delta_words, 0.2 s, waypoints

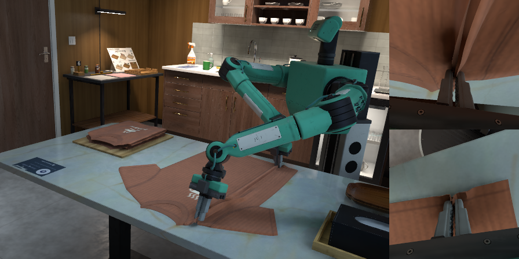R 413 561 1433, 18 95 24, 79 0 -61, 5. L 51 561 948, -23 92 -30, 79 0 -61, 5. Base. Camera 1338, 2 28 96, 100 -6 0

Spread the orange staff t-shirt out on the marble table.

R down 2 tipaway 0 open 1 L down 1 tipaway 0 close 5 B500500500
